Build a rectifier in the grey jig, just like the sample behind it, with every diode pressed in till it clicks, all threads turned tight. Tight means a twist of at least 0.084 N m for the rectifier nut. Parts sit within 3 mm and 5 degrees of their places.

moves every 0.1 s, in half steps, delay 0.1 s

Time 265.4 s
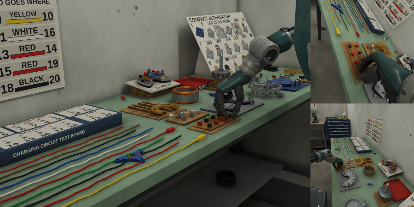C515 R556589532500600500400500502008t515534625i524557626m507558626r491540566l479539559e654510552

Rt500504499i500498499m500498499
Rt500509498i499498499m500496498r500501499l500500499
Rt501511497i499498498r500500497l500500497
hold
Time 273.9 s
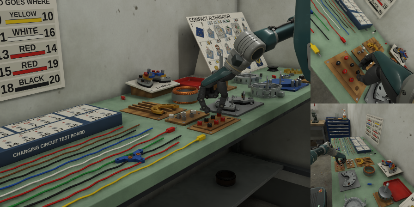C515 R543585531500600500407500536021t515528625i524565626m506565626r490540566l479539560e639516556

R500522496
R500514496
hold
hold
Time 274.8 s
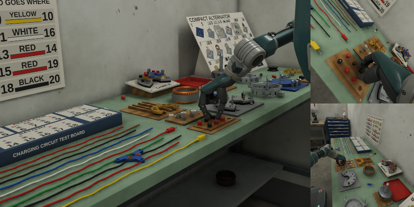C515 R543589531499600500407499536011t515533625i524560626m506560626r490540566l479539560e639517556

Rt500501500i500494500m500499499
Ri500495500
Rt500506498i499499499m500495498
Rt501511497i499498499m499492498r500500498l500501498
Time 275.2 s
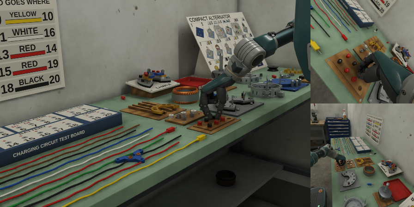C515 R543589531499600500407499536007t515534625i524554626m507558626r490540566l479539560e639517556

Rt501512497r500500497l501500497
Ri499497499l501500497
Rt500510497r500500497l501500497
Ri499496498m500493497r500500497
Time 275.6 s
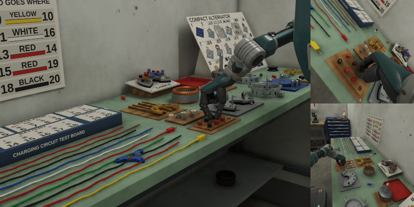C515 R543589531499600500407499536005t516536625i524554626m506557627r490540563l479539557e639517556

hold
Rr500500497l500500498
R500496498
R500482498
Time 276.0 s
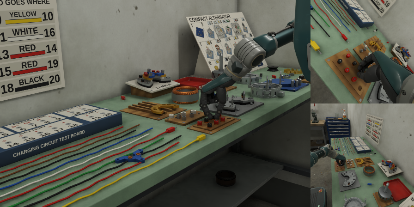C515 R543589531500600500407499536005t516536625i524554625m506557627r490540560l479539554e639517556

R500462500t499510497i499497499r500501498l500501498e508476502
R505438510
R511426527
R523440557r499501499l500501499
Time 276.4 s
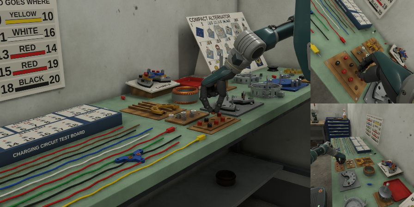C515 R544579533499600500407499536005t515536625i524554625m506557627r490541558l479540552e643511556

R532462582
R537484596500498498500
R539494598r500502499
R539500598500498500500t500511497
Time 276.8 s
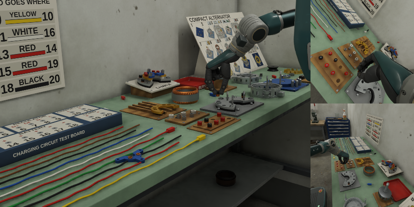C515 R550572548500600500406500535005t515536625i524554625m506557627r490541557l478541551e653508553

R539500598t500512496i499496498m500492496l500501500
R539498598t500513496m500491496
R537502594
R530522575m499491496e506496500
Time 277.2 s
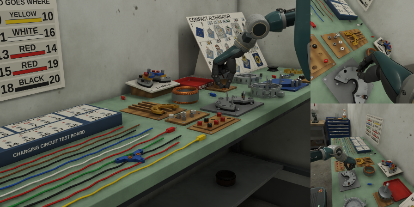C515 R559572573500600500406500534005t515536625i523554625m507557627r490543556l478542551e662507549

R521542551502498500500
R509544524
R504538504t499512496r500500499
R502520496500500500500t499510496i500497499m499492496
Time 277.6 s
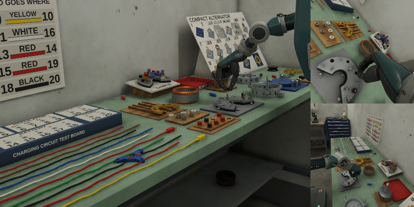C515 R563580583500600500406500534005t515536625i523554625m506557627r490543556l478542551e660508550

Rt499509497i500498500
hold
Rm500493497
Rt499510497
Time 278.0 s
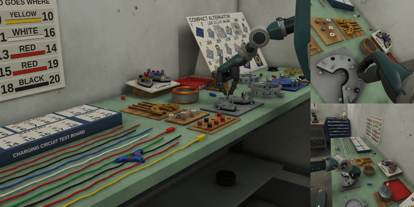C515 R563582582500600500406500534005t515536625i524554625m506557626r490543556l478542551e660508550

hold
hold
R498498496i499497499
Rt499511497
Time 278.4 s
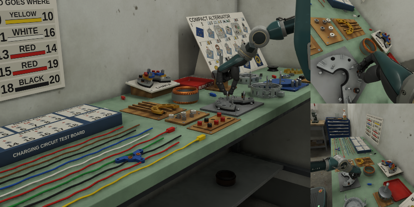C515 R563582582500600500406500534005t515536625i524554625m506557626r490543556l478542551e660508550

hold
Rm500492497
hold
R502500498
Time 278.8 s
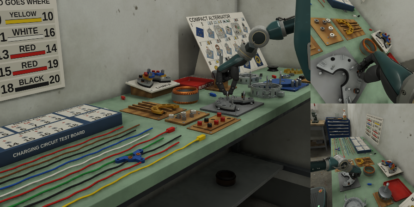C515 R563582582500600500406500534005t515536625i524554625m506557627r490543556l478542551e660508550

R504504500
R504506500
R502508500
R500506498
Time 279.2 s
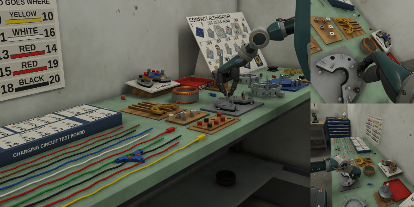C515 R563583583500600500406500534005t515536625i524554625m507557627r490543556l478542551e660508550

hold
R500500494t500512496m499491495
R498500494
R498500492
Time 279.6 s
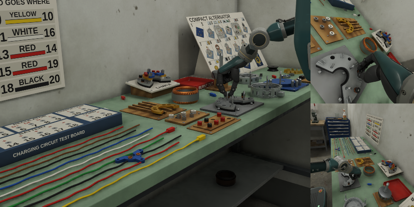C515 R563584583500600500406500534004t515536625i524554625m506557626r490543556l478542551e660508550

hold
R500500494
hold
Rt500506498i500498499m500495498
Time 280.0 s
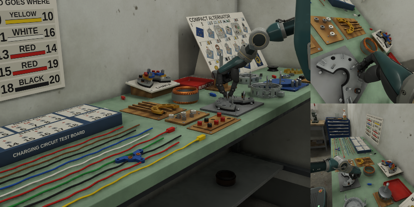C515 R563584582500600500406500534004t515536625i524554625m506557626r490543556l478542551e660508550

Rt500499500i500499500m500499500
Ri500501500m500501500
Rt500499500i500502500m500502500
Rt500498500i500503500m500502500
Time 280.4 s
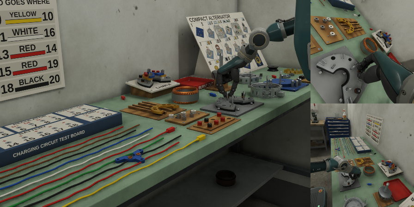C515 R563584582500600500406500534008t515534625i524555625m506559626r490543556l478542551e660508550

Rt500497500i500504500m500503500
Rt500494500i500509500m500507499r500498504l501498502
Rt500496500i500507500m500505499r500499504l500499503
Rr500498507l501498505
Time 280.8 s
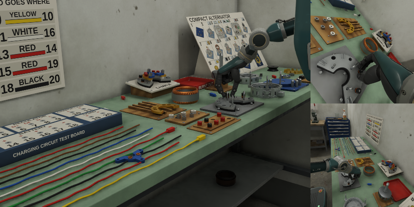C515 R563584582500600500406500534017t515530625i524561625m506564626r490542558l478541552e660509550

Rl500499504
Rm500499500r500500503
Rr500500502l500500502
Rr500500502
Rl500500502
Rr500500502
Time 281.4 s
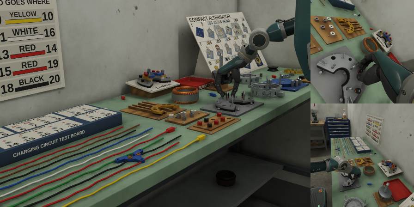C515 R563584582500600500406500534020t515529625i524564625m506564626r490541565l478540558e660508550

R500490496l501500501
R500474496
R497456490i500501500m500501500l501499501
R493442478
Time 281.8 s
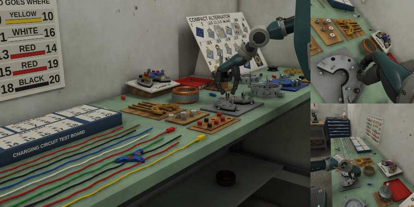C515 R563579582500600500406500534020t515529625i524564625m506564626r490541566l479539559e661508550

R482450455
R468474428
R459492410
R457500404500502500500
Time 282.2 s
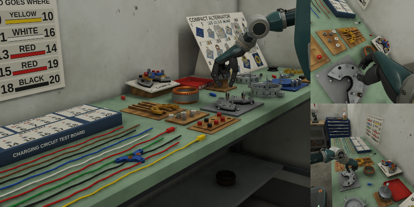C515 R557573569500600500406500534021t515529625i524565625m506565626r490541566l479539560e660507550

R459500404e467496516
R459498404e459498516
R459498404
R459500404500502500500
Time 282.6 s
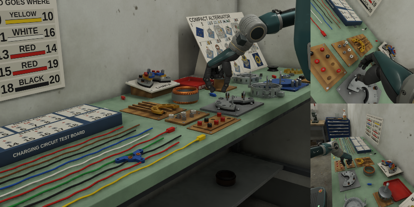C515 R549573551500600500406500535021t515529625i524565625m506565626r490541566l479539560e654507553

R459502406
R457502406
R464516416e429514514
R473536433
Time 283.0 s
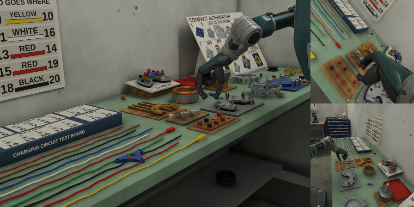C515 R539574530500600500407500535021t515529625i524565625m506565626r490541566l479539560e636510557

R484546457
R493540478
R498526492
R500512496
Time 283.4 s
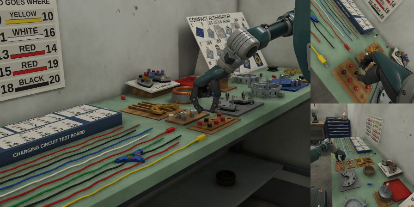C515 R537583524500600500407500536021t515529625i524565625m506565626r490541566l479539560e630515558

hold
hold
R502510498
R502522498
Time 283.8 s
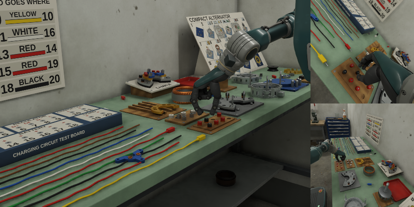C515 R537584524500600500406500535021t515529625i524565625m506565626r490541566l479539560e629516558

R502528498
R500524498
hold
R500502496
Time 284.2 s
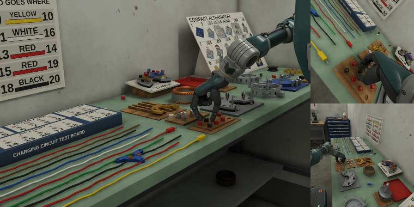C515 R537589524500600500406500535021t515529625i524565625m506565626r490541566l479539560e629519557

hold
Rt500507500i500495500m500494500
hold
Rt500507500i500494500m500494500
Rt500506500i500494500m500494500
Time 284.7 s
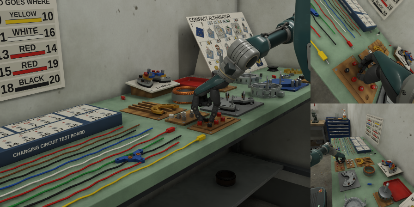C515 R537588524500600500406500535011t515534625i524561626m506560626r490541566l479539560e629519557

Rt500501500i500494500m500499500
Ri499494500
Rt500503499i499495500m500497499
Rt500510498i499498499m500495498r500500499l500500499
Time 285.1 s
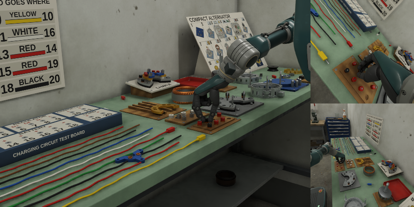C515 R537588524500600500406500535007t515535625i524555626m506559626r490541566l479539560e629519557

Rt501514496i499498498m500493497r500500497l500500497
Rl501500497
Rt501511496i499497498r500500497
R500500498r500500497l501501497
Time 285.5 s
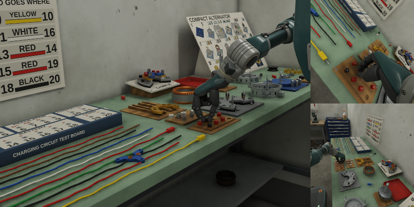C515 R537588524500600500406500535005t515537625i524555625m507559626r490541564l479539557e629519557

Rt500510497i499496499
Rr500500497l500500498
Rr500500497l500500498
hold
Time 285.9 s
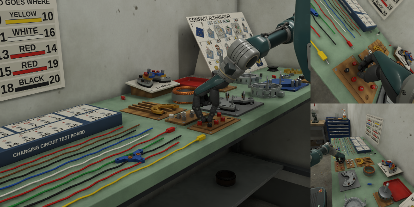C515 R537588524500600500406500535005t515537625i523555625m507559626r490540561l479540555e629519557

hold
Rr500501498l500501499
R500502498
hold
Rt500511496r499501499l500501499
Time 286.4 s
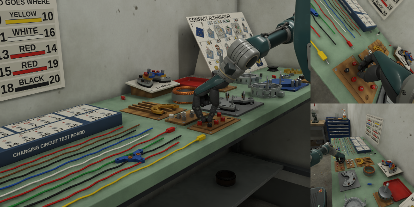C515 R537589524500600500406500535005t515537625i523554625m507559626r491541558l479540552e629519557

Rt500513496i499496498m499492497
R500498498t500514496i499495498l500501499
R500484498r500501499
R502464500t500512496i499496499e506476502
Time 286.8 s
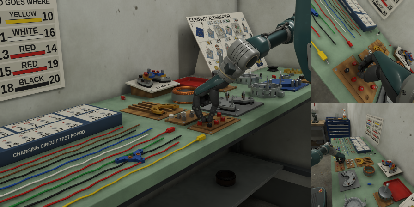C515 R537588524500600500406500535004t515537625i523554625m506559626r490542557l478542551e629518557

R504442508t500510497i500497499m500493497
R509430522
R519440549
R526458573
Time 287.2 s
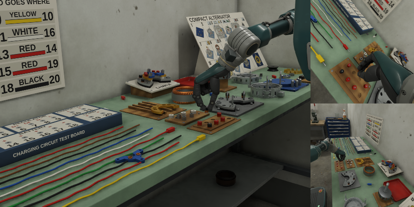C515 R538576528499600500406499535004t515537625i524554625m506559626r490543556l478542551e636511557

R531480589
R533492594500502500500
R533498594
R533500594t500512496i499497499m499492496e547488486
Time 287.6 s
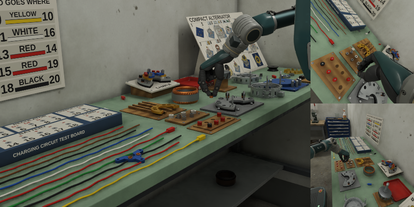C515 R544572545500600500407500536004t515537625i524554625m507559626r490543556l478542551e647508555

R533500594t500513496m499491496
R533502590t500514495i499496498
R525522567
R516542541i499497499
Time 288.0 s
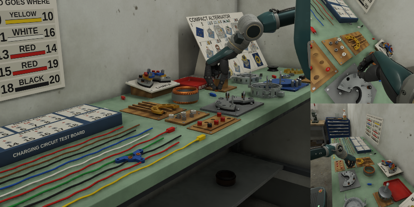C515 R551573566500600500407500536003t515538625i524553625m506559626r490543556l478542551e655507552

R507546518
R502536504t499509497i499499500m500493497
R500520496
Rm500492496
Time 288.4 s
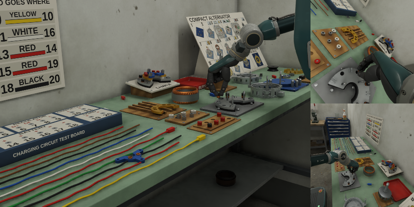C515 R554582572500600500407500536003t515538625i524554625m506559626r490543556l478542551e654509552

Rm500491496
hold
hold
hold
R500502498
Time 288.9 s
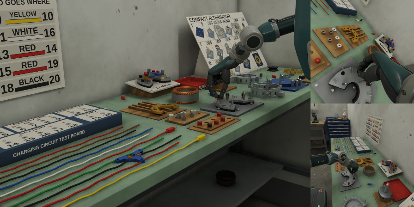C515 R553582572500600500407500536004t515538625i524554625m506559626r490543556l478542551e654509552

R500506500
R500508500
R500506498
hold
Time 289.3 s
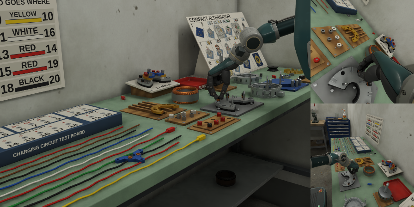C515 R553584572500600500407500536003t515538625i524554625m506559626r490543556l478542551e654509553

R502502496
R500502496
R500502494
Rt499511497i499497499
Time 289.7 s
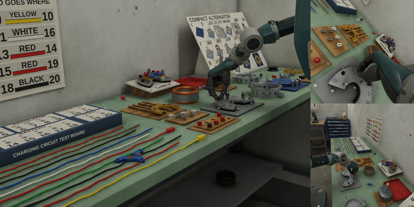C515 R553584572499600500407499536003t515538625i524554625m506559626r490543556l478542551e654509553

R502502494t499512496
Rt499513496
Rt499510497i500498499m500493497
Rt500503499i500499500m500497499
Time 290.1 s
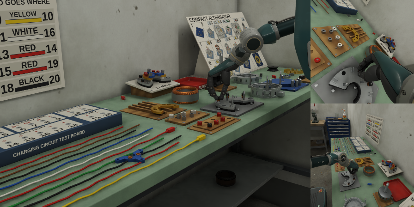C515 R553584572499600500407499536003t515538625i523553625m506559626r490543556l478542551e654509553

Rt500499500i500501500m500501500
Rt500498500i500502500m500501500
Rt500498500i500503500m500502500
R500500496t500498500i500503500m500502500
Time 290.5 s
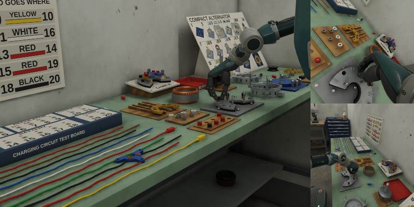C515 R553584571500600500407500536007t515536625i524555625m506561626r490543556l478542551e654509553

Rt500494499i500506500m500505499r500499501l500499501
Rt500493499i500508500m500506499r500499504l500500503
Rt500495499m500503499l500499503
Rt500498500m500499500r500499507l501497504
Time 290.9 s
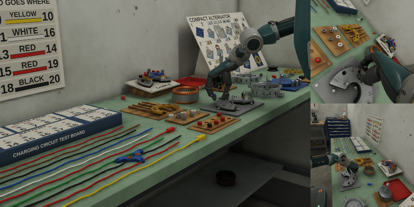C515 R553584571500600500407500536019t515530624i524562625m506566625r490542559l478541553e654510553

Rl501498505
Rr500499505l500500503
Rr500500502l500501503
Rr500500501l500500502
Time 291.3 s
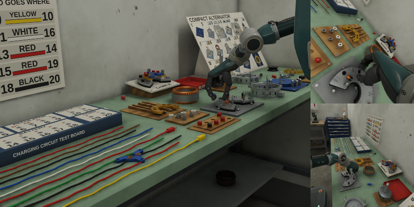C515 R553584571500600500407500536020t515529624i524564625m506564625r490540565l478539558e654509553

hold
hold
hold
R500488498
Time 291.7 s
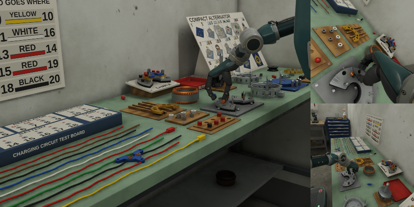C515 R553584571500600500407500536020t515529624i524564625m506564625r490540566l478539560e654509553

R500476498
R500466496
R500462496
R500464496
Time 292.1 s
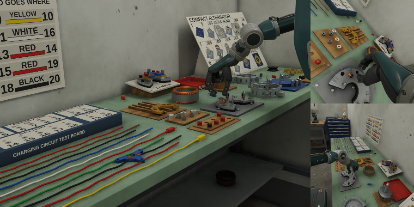C515 R553579571500600500407500536020t515529624i524564625m506564625r490540566l478539560e655509552

R500474496
hold
R500494498
hold
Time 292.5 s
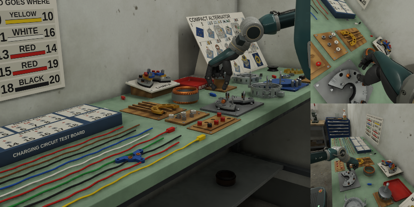C515 R553575571500600500407500536020t515529624i524564625m506564625r490540566l478539560e656507552

R500498498
hold
Rt500496501i499506502m500497498
Rt500484502i498520503m499485486
Rt500470501i496532501m499479468
Rt501465498i493533497m500486460
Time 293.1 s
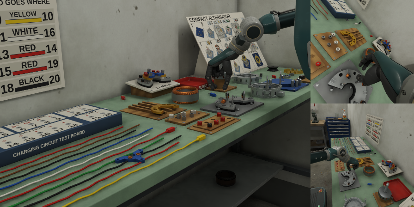C515 R553575571500600500407500536026t515524626i523572627m505559621r490540566l478539560e656507552

Rt501474496i494522495m501495466
Rt500486497i495510497
Ri498503499m501500492
hold
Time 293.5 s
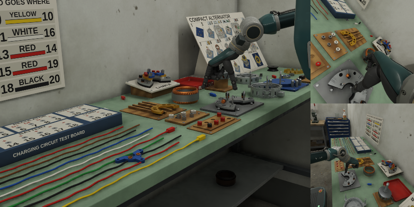C515 R553575571500600500407500536071t515488623i515604624m506544576r490540566l478539560e656507552

hold
R502490494498500500500t500505501i500495501
R504482492496502502500t500511501i500490501
R506484494490504505500t500515501i500488501
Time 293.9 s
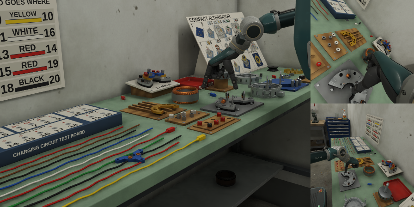C515 R553573571499600499407500536067t515491624i515601625m506544574r490540566l478539560e656507552

R506492496486506507500t500513500i500491499
R506496498482506509500t500513500i500490499
R504498496482508509500t500513500i500488500
R506498496482508509500t500514500i500487500
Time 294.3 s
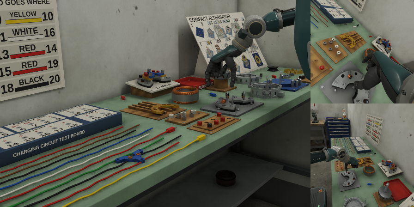C515 R554572570494599488408499540043t515508624i515587625m506544574r490540566l478539560e659507551

R506498494482506509500t500512500i500487500
R506498496482506509500t500509500i500488500
R506498496484508509500t500508500i500493500
R506500494484508509500t500501500i500496500
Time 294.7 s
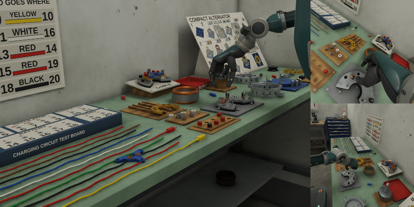C515 R555572569486596476411498545021t515522624i515571625m506544574r490540566l478539560e661507549

R506500494482506509500t500503500i500497500
R506502494482506509500t500503499i500496499
R506502496482508509500t502518495i502483495m500500498r500500498l501500498
R506502496482508509500t500501500i500499500m499500500r500500501l501500500
